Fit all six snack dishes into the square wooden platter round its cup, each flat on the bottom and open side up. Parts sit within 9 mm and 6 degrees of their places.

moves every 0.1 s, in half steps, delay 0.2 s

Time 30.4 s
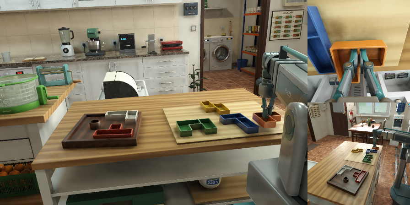C519 R614598482500600501600500507003e608544457

R352470525500502500500
R340488527
R335496527
R334498529501502503500
R334500529
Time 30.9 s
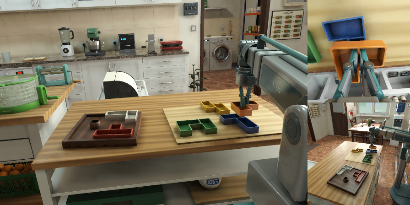C519 R588588486501600500600499506003e589533460

R334500529499504502500
R332500528
R332498528
R333498526
R335500527501502503500
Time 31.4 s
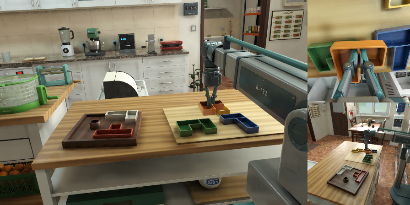C519 R554588492501600500600499504003e560533467

R334500529
R334500529
R334500529500502500500
R335500527500504500500
R335500527
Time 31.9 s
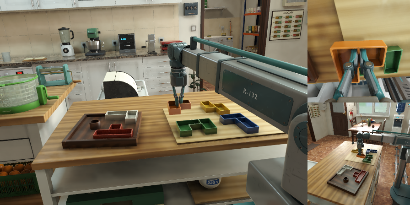C519 R519588498500600500600500503003e531533474

R335498527
R334498529499502502500
R332498528
R332498528499502502500
R333498526
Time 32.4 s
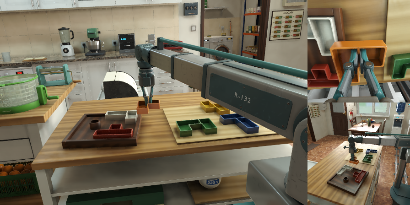C519 R485588504501600500600499501003e500533481

R335498527502502501500
R335500527
R335502527500502500500
R338504527499502502500
R355514524
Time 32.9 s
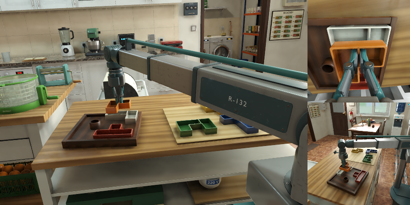C519 R451588510501600501600499500003e469533489

R379522521499502502500
R413526516
R443524511500502500500
R470516505
hold
